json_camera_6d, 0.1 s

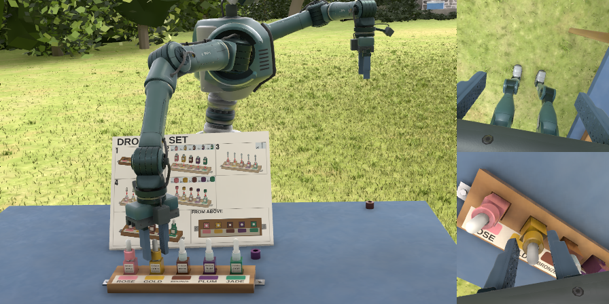R -163 222 1317, 4 97 25, 75 -19 64, 36. L 454 -265 1971, 4 97 25, -8 26 -96, 110. Base. Camera 612, -4 -97 -25
{"right": {"position": [-0.163, 0.222, 1.317], "rotation": [-0.662, -0.158, 0.733, 0.748, -0.192, 0.635], "gripper": 0.036}, "left": {"position": [0.454, -0.265, 1.971], "rotation": [0.995, -0.021, -0.092, -0.084, 0.255, -0.963], "gripper": 0.110}, "base": [0.000, 0.000, 0.000]}

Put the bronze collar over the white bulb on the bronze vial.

{"right": {"position": [-0.163, 0.222, 1.316], "rotation": [-0.665, -0.160, 0.729, 0.746, -0.196, 0.637], "gripper": 0.036}, "left": {"position": [0.454, -0.265, 1.971], "rotation": [0.995, -0.021, -0.092, -0.084, 0.255, -0.963], "gripper": 0.110}, "base": [0.000, 0.000, 0.000]}
